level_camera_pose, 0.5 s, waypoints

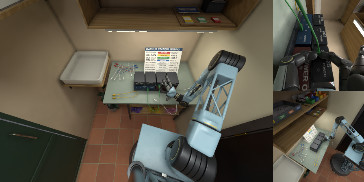R 237 790 592, -79 -6 61, 8 -100 0, 4, tips 0 -15 156, 30 126 156, 0 12 159, -30 126 155. Base. Camera 896, 0 83 55, 100 0 0
R559698398421494561508400500004t500500500i500500500m500500500r500500500 B500500500

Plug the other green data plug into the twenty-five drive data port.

R558698401421494561508400500000t500517490m500472481
